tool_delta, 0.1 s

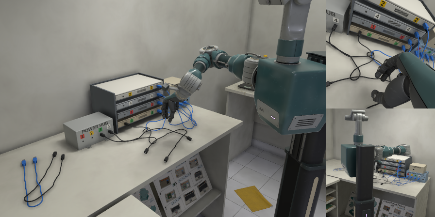R 16 499 1098, -16 98 -8, -44 0 90, 25, tips 14 27 124, 24 67 126, 6 67 125, -10 40 66, -21 39 59. Base. Camera 639, 0 38 92, 100 1 0

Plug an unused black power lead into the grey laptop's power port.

R509475514505499475500t500500499i500500500m500500500r500500500l500501499 B500500500
